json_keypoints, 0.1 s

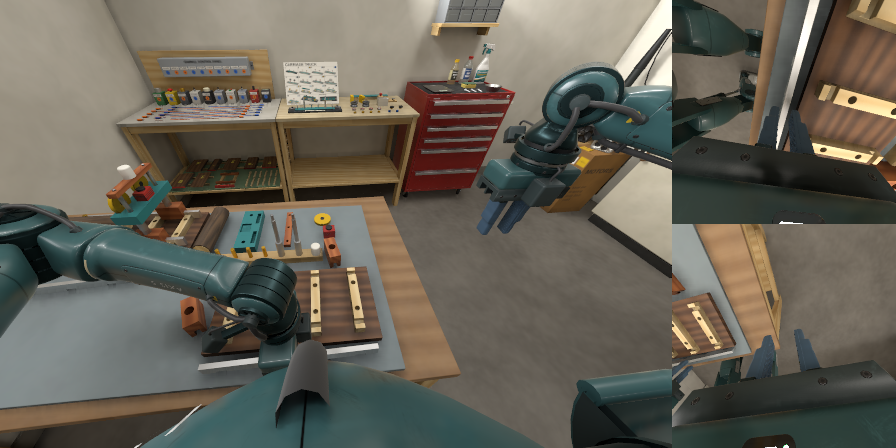R 378 -322 237, 0 0 -100, -2 -100 0, 30. L 264 61 64, 0 0 -100, 100 1 0, 16. Base. Camera 112 -8 512, 73 -7 -67, -10 -100 0
{"right": {"points": [378.2, -322.8, 357.2, 378.1, -297.6, 237.3, 377.2, -347.2, 237.1]}, "left": {"points": [264.1, 61.0, 183.9, 281.5, 61.5, 63.9, 245.9, 61.0, 64.0]}, "base": [0.0, 0.0, 0.000]}

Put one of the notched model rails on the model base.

{"right": {"points": [378.2, -322.9, 357.2, 378.2, -297.7, 237.3, 377.3, -347.2, 237.2]}, "left": {"points": [264.2, 61.4, 181.2, 282.1, 61.9, 61.2, 246.5, 61.4, 61.2]}, "base": [0.1, 0.1, 0.000]}
